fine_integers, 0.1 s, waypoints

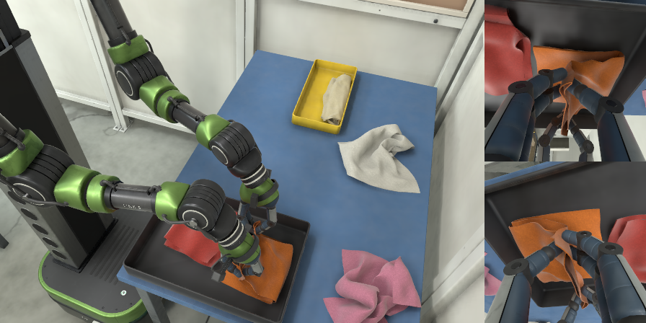R 644 -146 71, 4 6 -100, -99 11 -4, 0, tips 0 -8 145, 12 4 146, -12 5 148. L 633 -37 75, 4 -23 -97, 100 1 4, 0, tips 0 7 147, 12 -6 148, -12 -5 147. Base. Camera 790 -508 892, -25 61 -75, 93 38 0
64375,-14613,7082,-20490,22816,297,0,0,-751,14501,1151,426,14612,-1152,481,14779,63330,-3670,7547,20799,20886,-1980,0,0,661,14650,1151,-602,14797,-1151,-517,14748,0,0,0

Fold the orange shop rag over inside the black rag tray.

66897,-14595,9441,-20199,22623,-416,70,0,1569,13201,1151,-1248,13725,-1151,-1554,13708,66022,-3703,9943,20245,20053,-939,0,0,-1975,13124,1152,1501,13651,-1151,1446,13628,-9,25,2
